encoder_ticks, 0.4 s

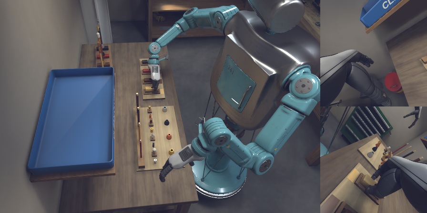R joints -6 63 -17 93 108 -49 -90, 344 -360 45, 14 8 -99, 31 94 12, 7, tips 16 32 124, 16 64 125, 7 45 63. L joints 43 17 -10 108 18 -106 15, 537 247 293, 0 0 -100, -100 0 0, 96, tips 15 12 123, 21 -106 124, 4 -106 125. Torso joints 395. Base. Camera 782 552 1104, -30 -56 -77, -90 43 4
1982,2763,1859,3110,3272,1495,1029,7,16,32,124,16,64,125,7,45,63,2536,2242,1933,3272,2250,842,2217,96,15,12,123,21,-106,124,4,-106,125,395,0,0,2048

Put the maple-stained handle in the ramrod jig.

2008,2778,1821,3135,3205,1507,1105,0,17,45,120,17,52,122,7,45,63,2535,2242,1933,3273,2250,841,2217,96,15,12,123,21,-106,124,4,-106,125,395,0,0,2048
